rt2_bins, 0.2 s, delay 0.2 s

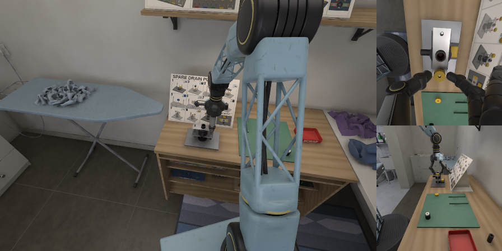R 666 -113 935, 0 0 -100, 91 -41 0, 33, tips 0 -29 176, 30 122 159, 0 27 178, -30 122 160. Camera 19 184 1638, 68 -17 -71, -24 -97 0

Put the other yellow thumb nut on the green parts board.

0 128 128 128 128 128 128 238 128 135 126 128 126 129 128 118 124 128 126 130
